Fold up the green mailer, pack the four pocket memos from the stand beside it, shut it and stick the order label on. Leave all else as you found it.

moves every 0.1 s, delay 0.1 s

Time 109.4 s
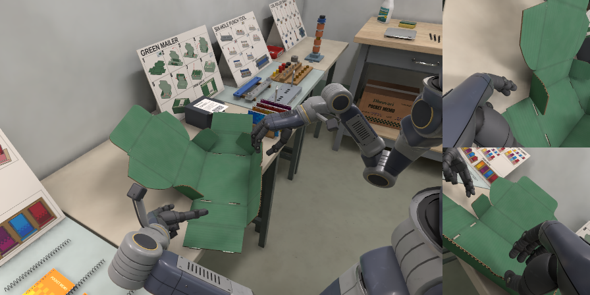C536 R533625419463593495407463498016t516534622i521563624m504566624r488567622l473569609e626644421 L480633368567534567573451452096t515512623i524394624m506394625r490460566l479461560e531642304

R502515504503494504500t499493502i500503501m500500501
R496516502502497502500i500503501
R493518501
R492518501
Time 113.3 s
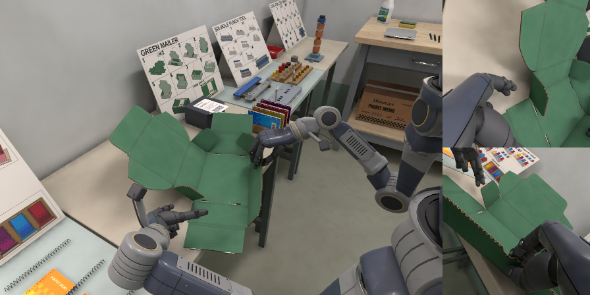C536 R529639421458591496410458491000t516539624i523553626m504550624r487547621l472549609e629651402 L480633368567534567573451452096t515512623i524394624m506394625r490460566l479461560e531642304

Re497500497
Re494501493
Re493502493
Re493502493
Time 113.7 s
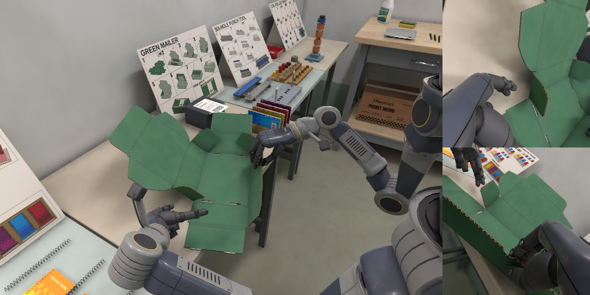C536 R529639421458591496410458491000t516539624i523553626m504550624r487547621l472549609e628651400 L480633368567534567573451452096t515512623i524394624m506394625r490460566l479461560e531642304

R501499493500502500500 L497499497499501499500
R502499484500506500500i497485494m500497499r501499500 L492499494498503498500
R502500479501508500500 L489500493497504498500
R502500478500508500500 L489500494497505498500
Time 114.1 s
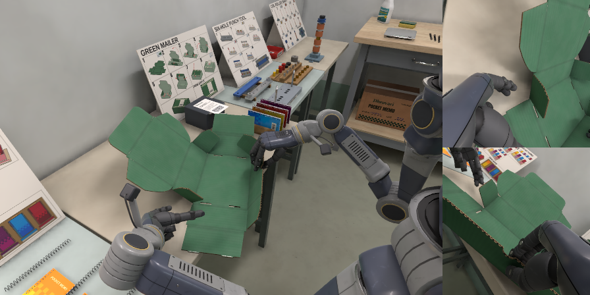C536 R530639417458591498409458496000t516539624i523553626m504550624r487547621l472549609e626652393 L478633366569534564570449451096t515512623i524394624m506394625r490460566l479461560e529641303

R502500478500509500500 L489500497498505498500
R501500478500509500500t500519493m501496498 L490501500497505498500
R501499479500508500500 L490501503497504498500
R501500479500508500500 L490501505497504498500
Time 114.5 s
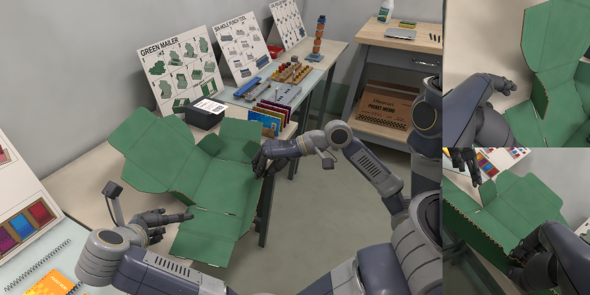C536 R530639408458591504410458508000t516539624i523553626m504550624r488548622l472549609e628652379 L473634365575534557565444448096t515512623i524394624m506394625r490460566l479461560e521635304

R501500479500509500500e511495480 L490501508497504497500
R501500478500509500500e511495484 L490501510497504497500
R501500479500509500500 L491502512497505498500
R501500480500508500500 L491502513498504499500
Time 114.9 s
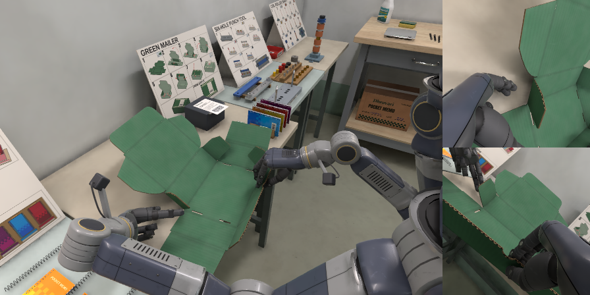C536 R530639398459591509412458520000t516539624i523552626m505550624r488548622l472549609e633649370 L468634369580532550558439446096t515512623i524394624m506394625r490460566l479461560e514628306

R500499485501506500500 L494501510499502499500
L499500504499501500500
R501500499500500500500 L501500501
R502500501
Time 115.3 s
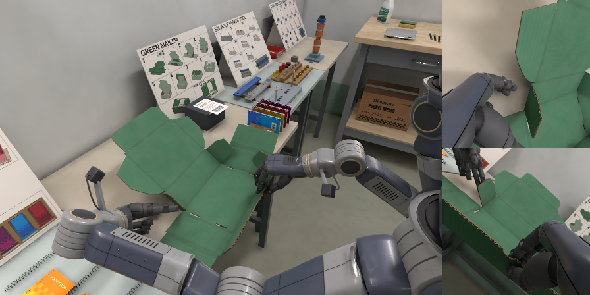C536 R529639393460591513413458526000t516538624i523552626m505550624r488548622l472549609e635648366 L466635372582532546555438445096t515512623i524394624m506394625r490460566l479461560e510623309

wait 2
R501500500
hold
R502500501 L502498500
hold
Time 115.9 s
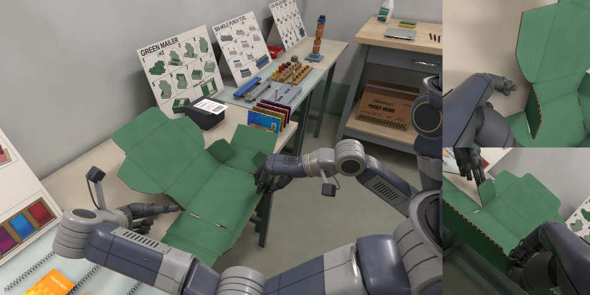C536 R530639393460591512413458526000t516538624i523552626m505550624r488548622l472549609e635648366 L466635372582533547556438445096t515512623i524394624m506394625r490460566l479461560e510623309

R501500500
Rm500495497
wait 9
Rt499514495i498490496m500497498
Rt500504499i499497499m500499499r500499500
Rt500499500i500501500m500501500r500501500l500501500
Rt500498500i500502500m500502500r500503500l500503500
Rt500497500i500503500m500503500r500504500l500504500
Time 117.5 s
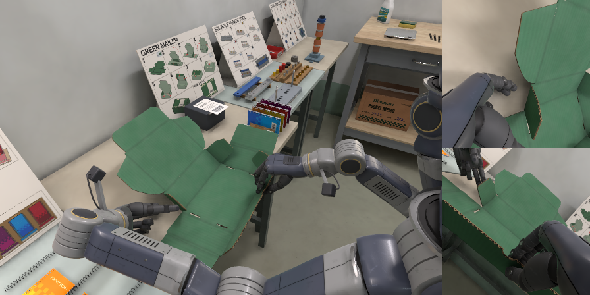C536 R530639394460591512413458526000t516537625i522553626m504551624r488548622l472549609e635648365 L466635372582533547556438445096t515512623i524394624m506394625r490460566l479461560e510623309

Rt500496500i500505500m500505500r500506500l500505500
Rt500488500i500514499m500512501r500517501l499517500
Rt500482499i499519499m500517501r500524500l500520500
Rt500476499i499522499m500525501r500527500l500526500
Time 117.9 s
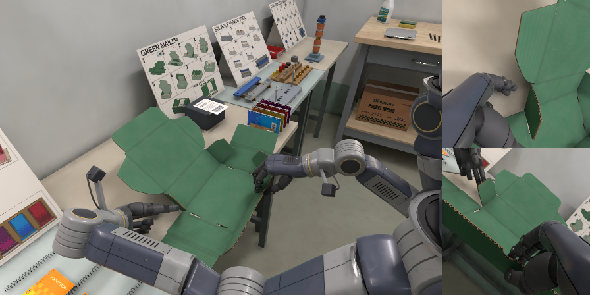C536 R530639394460591512413458526012t515531625i522560626m504557624r488557622l472557610e635648365 L466635372582533547556438445096t515512623i524394624m506394625r490460566l479461560e510623309

Rt500483500i499519500m500518501l499520500
Rm500514500r500511499l501513499
Ri500505500l501506499
hold
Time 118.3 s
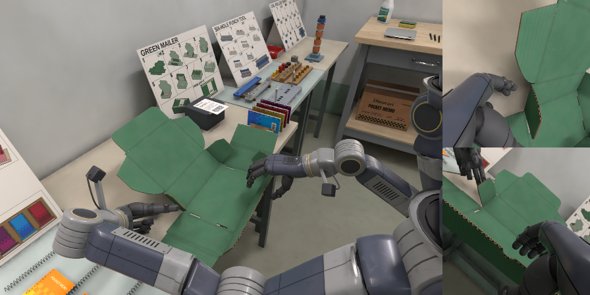C536 R530639394460591512413458526059t515509625i521584626m504582625r488583622l472585610e635648365 L466635372582533547556438445096t515512623i524394624m506394625r490460566l479461560e510623309

Rm500501500
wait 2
R501498500
R501493500500499499500
R502488500500497498500
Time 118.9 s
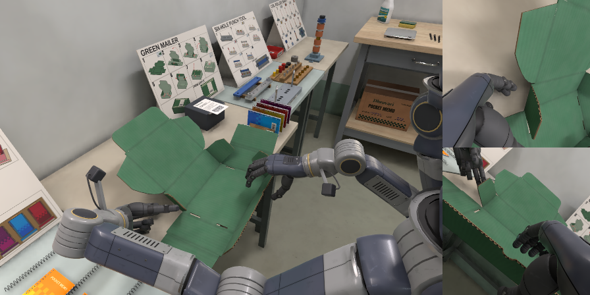C536 R530639394460591512413458526062t515508625i521585625m504585625r488586621l473588609e635648366 L466635372582533547556438445096t515512623i524394624m506394625r490460566l479461560e510623309

R502486499499496498500e480512561
R504489499500497497500e478507584
R505491500500497496500e476497584
R503489501500496495500e470488574
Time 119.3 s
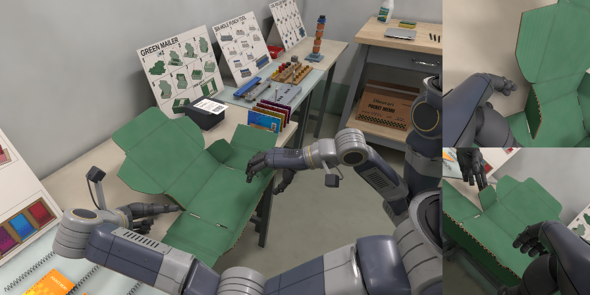C536 R530634393462592510411461522062t515508625i521585625m504585625r488586621l473588609e627652390 L466635372582533547556438445096t515512623i524394624m506394625r490460566l479461560e510623309

R496481501500493494500e453478568
R488477503500491492500
R479480506500489491500
R474488509500488490500
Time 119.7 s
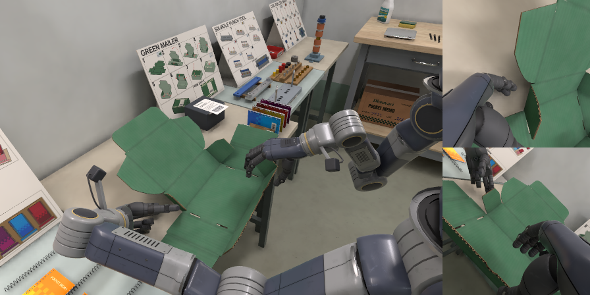C536 R528627394471595507406470513062t515508625i521585625m504585625r488586621l473588609e610644420 L467635372582533547556438445096t515512623i524394624m506394625r490460566l479461560e510623309

R471499510500488490500
R469510511499488490500
R471521511499488490500e488491504
R474529510500488490500e492496500
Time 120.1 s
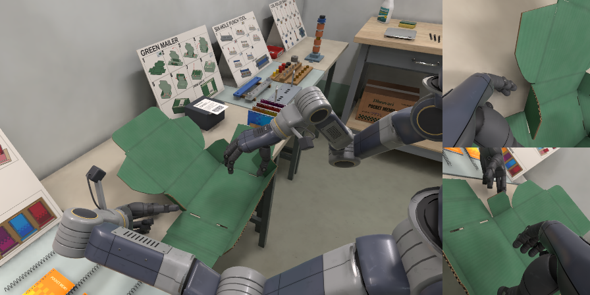C536 R516627398486599503401486496062t515508625i521585625m504585625r488586621l473588609e596633430 L466635372582533547556438445096t515512623i524394624m506394625r490460566l479461560e510623309

R482536506500488490500e496498499
R489537504500490492500
R496529501500494496500
R500520500
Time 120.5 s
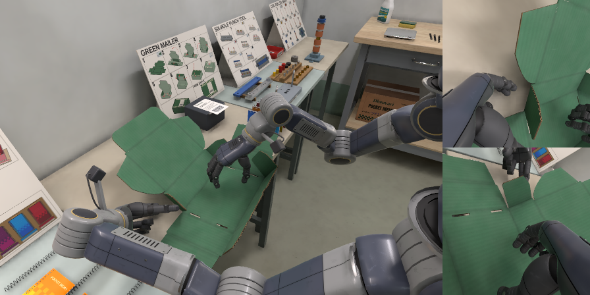C536 R508641401501600501402501479062t515508625i521585625m504585625r488586621l473588609e594631430 L466635372582533547556438445096t515512623i524394624m506394625r490460566l479461560e510623309

R501516500500500500500
R501513500
R502511500
hold
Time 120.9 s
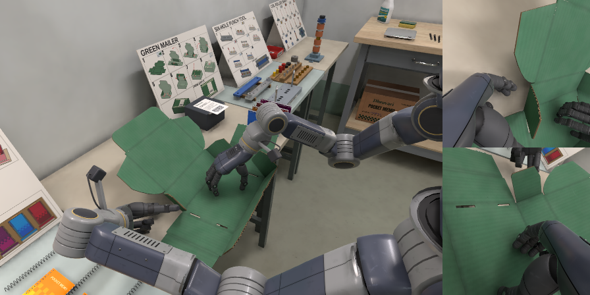C536 R507647401500600500403500477061t515508625i521584625m504584625r488586621l473588609e596634428 L467635372582533547556438445096t515512623i524394624m506394625r490460566l479461560e510623309

Rm500501501
hold
Rm500502501
Rt499501500
Ri499502500
Rm500503501
hold
Ri500502501
hold
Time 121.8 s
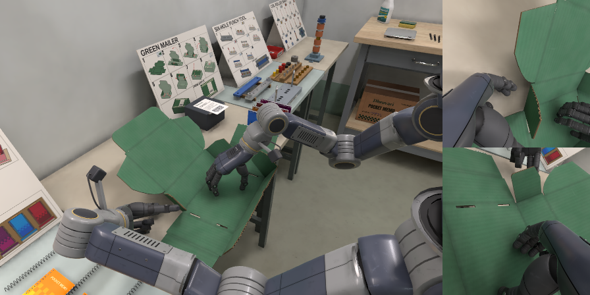C536 R507647401500600500403500477061t515508624i521585625m504584625r488586621l473588609e596634428 L467635372582533547556438445096t515512623i524394624m506394625r490460566l479461560e510623309

Ri500503501m501504502
L501501502
L507502510500498499500
Rm501504501 L514502517500497499500
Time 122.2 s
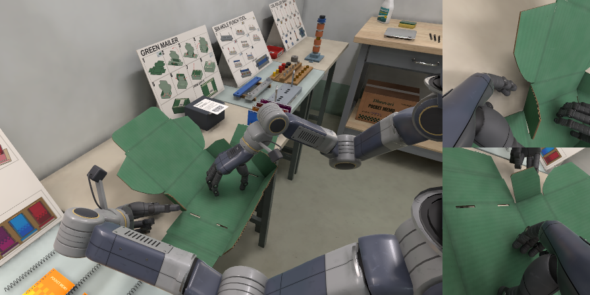C536 R507646401499600500403499477061t515508624i521584626m504585625r488586621l473588609e596634428 L467635373582533547556438445096t515512623i524394624m506394625r490460566l479461560e510623309

Ri499503500 L515502521499497499500
L513501521500497500500
L511501515501497502500
Ri499504499 L510499508503498505500
